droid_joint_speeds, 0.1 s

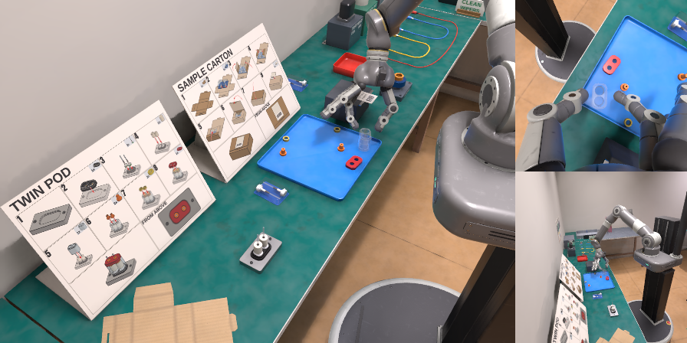R joints 77 56 21 97 -25 69 -87, 318 -347 84, -6 52 -85, 98 19 5, 44, tips 0 -35 176, 30 124 157, 0 33 179, -30 124 157. Torso joints 817. Camera 289 750 880, 23 -69 -68, -95 -31 -1

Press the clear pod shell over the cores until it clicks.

[0.00, 0.01, 0.00, -0.01, 0.00, 0.01, 0.00, 0.71, 0.000, 0.000, 0.000, 0.000, 0.000, 0.000, 0.000, 0.000, 0.000, 0.000, 0.000, 0.000, -0.001]
